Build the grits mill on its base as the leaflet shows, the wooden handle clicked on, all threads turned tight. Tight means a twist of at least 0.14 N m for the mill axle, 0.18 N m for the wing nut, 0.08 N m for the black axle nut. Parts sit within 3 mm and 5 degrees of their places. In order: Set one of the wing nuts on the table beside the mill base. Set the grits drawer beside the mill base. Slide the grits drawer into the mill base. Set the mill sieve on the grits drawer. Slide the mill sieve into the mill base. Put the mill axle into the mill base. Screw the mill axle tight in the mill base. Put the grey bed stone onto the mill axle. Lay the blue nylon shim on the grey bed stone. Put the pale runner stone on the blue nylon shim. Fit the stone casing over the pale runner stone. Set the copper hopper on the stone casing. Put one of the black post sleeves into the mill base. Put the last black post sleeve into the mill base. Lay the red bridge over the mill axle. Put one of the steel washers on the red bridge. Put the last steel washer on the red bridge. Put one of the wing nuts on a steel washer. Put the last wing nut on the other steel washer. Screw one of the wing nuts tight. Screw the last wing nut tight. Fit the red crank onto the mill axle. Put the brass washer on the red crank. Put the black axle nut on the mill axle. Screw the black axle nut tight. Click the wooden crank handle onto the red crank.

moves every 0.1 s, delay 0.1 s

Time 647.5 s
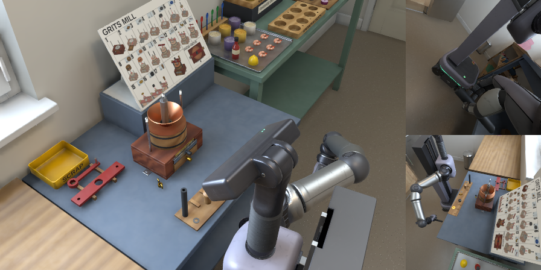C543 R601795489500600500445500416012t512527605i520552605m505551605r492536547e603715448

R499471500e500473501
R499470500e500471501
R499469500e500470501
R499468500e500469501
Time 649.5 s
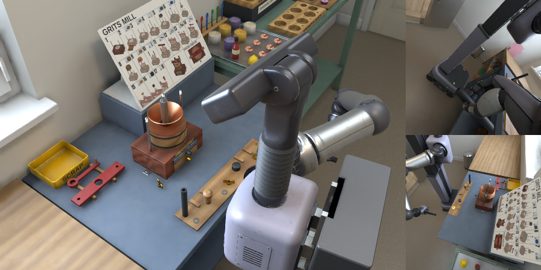C543 R601747490500600500445500417012t512527604i519551605m505552605r492536547e603667448

R499469499e500470500
R499469499e500470501
R498468500e500469501
R499469500e499469501
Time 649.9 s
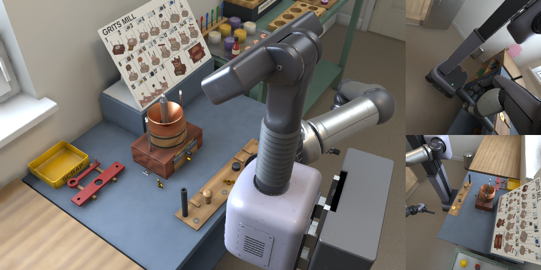C543 R601738490500600500445500417012t512527604i519551605m505552605r492536547e603658447

R499470500e499470502
R499474499e499472502
R498478499e499477502
R498483500e499483501
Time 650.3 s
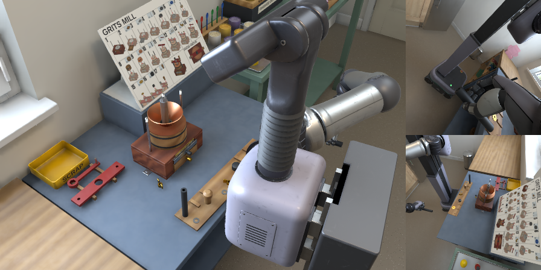C543 R601729490500600500445500417012t512527604i519551605m505552605r492536547e603649448

R499488500e499488500
R499492500
hold
hold
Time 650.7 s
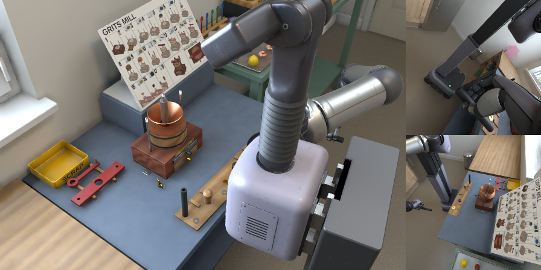C543 R601725490500600500445500417012t512527604i519551605m505552605r492536547e603644448

hold
R493496501499503498500
R487494502498505496500
R478490505496509494500
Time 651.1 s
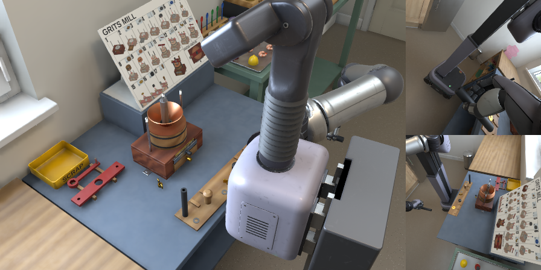C543 R601724490500600499444500417012t512527604i519551605m505552605r492536547e603644448

R469487507495512492500
R460483511492517490500
R451480513490521488500
R440476516486525487500
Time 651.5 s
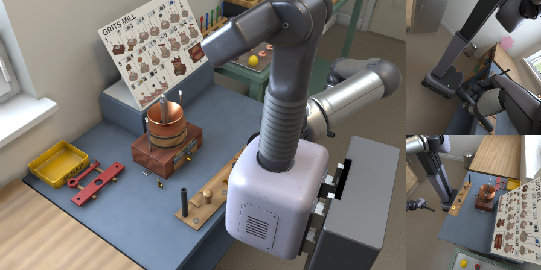C543 R592720492509599492433500426012t512527604i519551605m505552605r492536547e601641450

R432472519483529486500
R425470521479532486500i500493498m500491496
R422468522477534486500
R420468522475535488500
